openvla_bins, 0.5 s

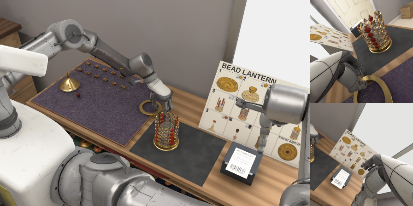R 309 87 837, -2 75 66, 50 -57 65, 104, tips 9 -10 133, 25 112 135, 6 113 135, -11 113 131. L 24 31 1340, -2 74 67, -86 -35 37, 24, tips 15 -30 135, 25 -70 136, 7 -70 135, -11 -44 71. Base. Camera 939, 2 -75 -67

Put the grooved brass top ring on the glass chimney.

128 128 128 128 128 128 255 128 128 128 128 128 128 128 128 128 128 128 128 133 133 130 128 128 128 51 128 126 128 128 128 128 128 128 128 128 128 128 128 128 128
